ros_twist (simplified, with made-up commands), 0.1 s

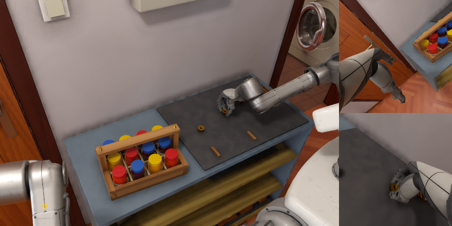R 613 -312 27, 0 0 -100, 96 -26 0, 23, tips 15 32 134, 26 71 135, 7 71 135, -11 43 66. L 548 517 265, 0 0 -100, -94 34 0, 104, tips 9 10 133, 26 -112 135, 7 -113 135, -11 -43 71. Base. Camera 18 555 944, 55 -49 -68, -65 -76 2

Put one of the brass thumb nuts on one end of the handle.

right_twist: {linear: {x: 0.014, y: 0.037, z: 0.060}, angular: {x: 0.00, y: 0.00, z: 0.00}}
right_gripper: {position: 0.008}
right_thumb: {thumb_x: 0.004, thumb_y: 0.009, thumb_z: 0.003}
right_index: {index_x: 0.000, index_y: 0.000, index_z: 0.000}
right_middle: {middle_x: 0.000, middle_y: 0.000, middle_z: 0.000}
right_ring: {ring_x: 0.000, ring_y: 0.010, ring_z: -0.010}
left_twist: {linear: {x: 0.000, y: 0.000, z: 0.000}, angular: {x: 0.00, y: 0.00, z: 0.00}}
left_gripper: {position: 0.104}
left_thumb: {thumb_x: 0.000, thumb_y: 0.000, thumb_z: 0.000}
left_index: {index_x: 0.000, index_y: 0.000, index_z: 0.000}
left_middle: {middle_x: 0.000, middle_y: 0.000, middle_z: 0.000}
left_ring: {ring_x: 0.000, ring_y: 0.000, ring_z: 0.000}
cmd_vel: {linear: {x: 0.000, y: 0.000}, angular: {z: 0.00}}
